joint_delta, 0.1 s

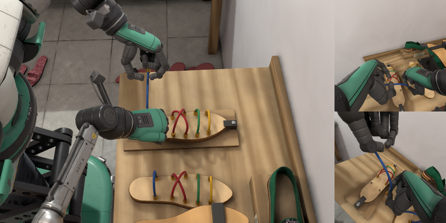R joints 138 51 -109 132 80 -58 74, 445 -44 976, -3 18 -98, 96 27 2, 0, tips 17 37 106, 19 51 108, 7 44 64, -10 41 57, -22 41 52. L joints 126 54 -81 130 83 -72 97, 445 27 1082, 4 -50 -86, -100 -7 0, 4, tips 18 -32 106, 19 -58 107, 6 -44 65, -10 -42 57, -22 -41 52. Torso joints 170. Base. Camera 511 -521 1813, -3 54 -84, 100 0 -3

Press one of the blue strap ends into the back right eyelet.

R505457502477518463478501t501508496i502493495m500500500r500500500l500500500 L507504511491518492486503t500501500i499496500m500501504r500500502l500501503 B500500500
